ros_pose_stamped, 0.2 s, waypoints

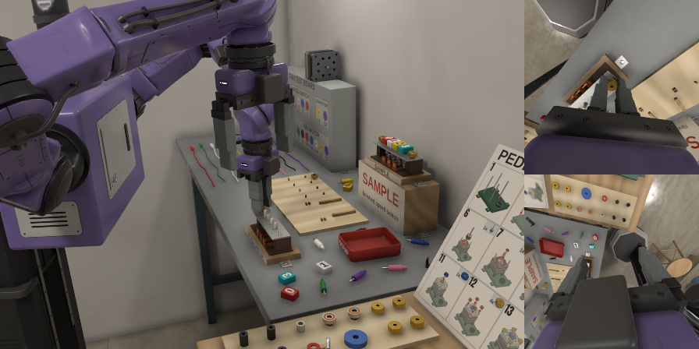R 410 -246 313, 1 0 -100, -76 -65 0, 94. L 396 120 72, 0 0 -100, 61 79 0, 19. Base. Camera 441 -968 545, -3 94 -35, 100 1 -6
right_pose: {position: {x: 0.4104, y: -0.2461, z: 0.3130}, orientation: {x: -0.908, y: 0.420, z: -0.003, w: 0.000}}
right_gripper: {position: 0.0940}
left_pose: {position: {x: 0.3957, y: 0.1196, z: 0.0719}, orientation: {x: 0.320, y: 0.947, z: -0.001, w: 0.002}}
left_gripper: {position: 0.0187}
base: {forward: 0.0000, left: 0.0000, turn_left: 0.000}

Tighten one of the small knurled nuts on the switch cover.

right_pose: {position: {x: 0.4100, y: -0.2463, z: 0.3131}, orientation: {x: -0.908, y: 0.420, z: -0.003, w: 0.000}}
left_pose: {position: {x: 0.3949, y: 0.1194, z: 0.0729}, orientation: {x: 0.326, y: 0.945, z: -0.001, w: 0.002}}
left_gripper: {position: 0.0087}
base: {forward: -0.0001, left: 0.0000, turn_left: 0.000}
